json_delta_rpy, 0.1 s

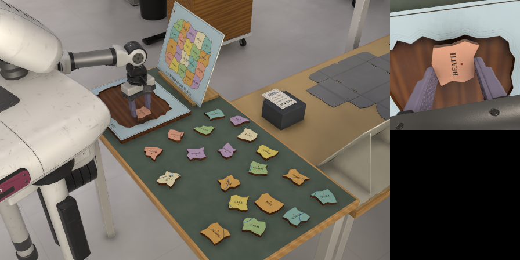R 671 222 46, 1 -1 -100, -99 13 -1, 51. Base. Camera -172 -760 973, 59 51 -62, 65 -76 -1

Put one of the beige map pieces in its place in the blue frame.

{"arm": {"position": {"x": -2.0, "y": 0.8, "z": -2.0}, "rotation": {"roll": 0.4, "pitch": 0.3, "yaw": 0.5}, "grip": 0.37}}
